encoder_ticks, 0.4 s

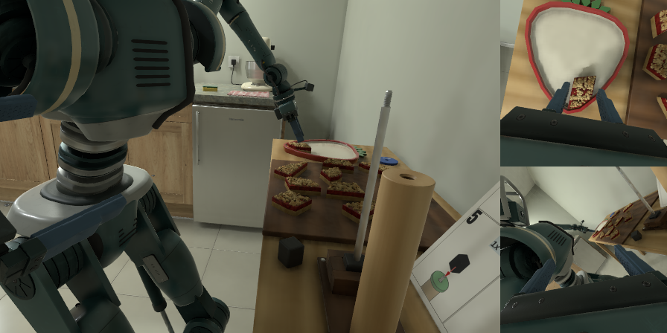R joints -32 24 60 129 -35 103 -22, 181 -292 221, 17 98 0, 79 -14 -60, 110. L joints 18 124 -65 121 -91 13 21, 296 529 59, 45 6 -89, 13 -99 -1, 51. Torso joints 405. Base. Camera 397 -499 314, -23 91 -34, 96 26 5
1685,2317,2733,3512,1650,3223,1803,110,2251,3460,1313,3427,1014,2198,2283,51,405,0,0,2048

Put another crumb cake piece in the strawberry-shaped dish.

1685,2317,2733,3513,1650,3223,1803,110,2255,3471,1440,3527,792,2371,2637,65,405,0,0,2048
